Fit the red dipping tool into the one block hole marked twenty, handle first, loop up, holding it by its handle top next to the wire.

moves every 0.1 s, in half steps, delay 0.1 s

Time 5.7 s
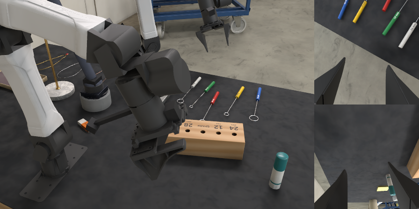C533 R499605360540591491510505599075 L557606512527582450406534506075

hold
R504500508500498500500
R511502522503492499500
R525504551504484501500
R543508586508472498500
R557508615509464497500
R564510629511460495500
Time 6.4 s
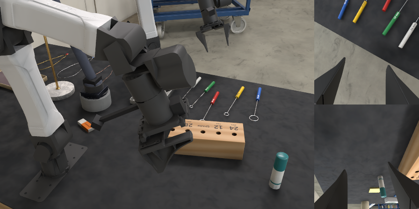C533 R503606368540592497500504600075 L557606512527582450406534506075

R571510636512460494500
R574510639513462492500
R576510640513462492500
R577510643514462490500
R577510645514462490500
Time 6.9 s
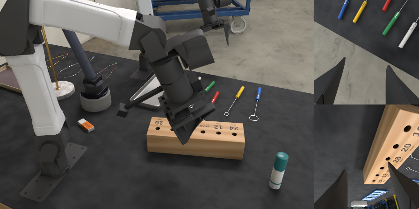C533 R514608393539591513472499596075 L557606512527582450406534506075

R577512645514462487495
R575514644514462487500
R575516644512462486489
R574518643513460485500
R572520642513456485488
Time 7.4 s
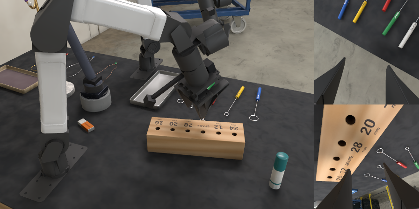C533 R527612420538588528449495586059 L557606512527582450406534506075

R570524641512452482500
R569524640512450482493
R563528634514446480500
R555528621512444482500
R543530600511444481500
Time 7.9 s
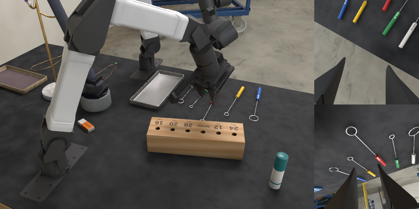C533 R539617445535583543427495568040 L557606512527582450406534506075

R532530578509448484500
R521526554507454486500
R517518536505464489500
R511510522
R507504515505482493500
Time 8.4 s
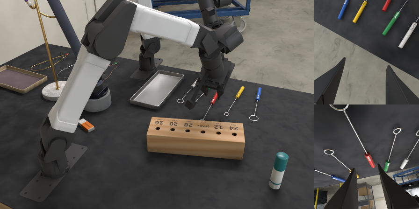C533 R544623456528579554412499547040 L557606512527582450406534506075

hold
R503500507
hold
hold
R501502506
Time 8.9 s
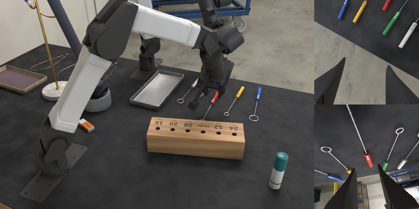C533 R544623457526578556410500543040 L557606512527582450406534506075

R501508513501494498500
R499516519504494498500
R500528524504492498500
R500534524505492496487
R502538521505492496500
R504534515
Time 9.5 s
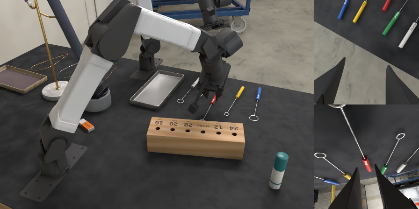C533 R543627459525578557409499541027 L557606512527582450406534506075

R506524512
R506514509
R506508509
R504506508
hold
